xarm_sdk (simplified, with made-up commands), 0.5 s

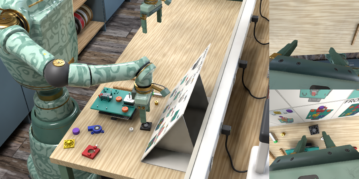R 571 -209 67, -1 0 -100, 11 -99 0, 54. L 432 317 151, 1 0 -100, -29 -96 0, 110. Base. Camera 973 -1252 1055, -31 73 -61, 94 34 -6
right.set_servo_cartesian([571.2, -208.8, 66.9, -179.9, 0.7, 6.1])
right.set_gripper_position(420)
left.set_servo_cartesian([432.1, 316.9, 150.7, -179.8, -0.4, -17.0])
left.set_gripper_position(850)
base.move(0.0, 0.0, 0.0)

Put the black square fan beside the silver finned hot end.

right.set_servo_cartesian([572.4, -209.2, 43.0, -180.0, 0.3, 6.2])
left.set_servo_cartesian([431.9, 317.0, 150.8, -179.8, -0.4, -17.0])
base.move(0.0, -0.1, 0.0)
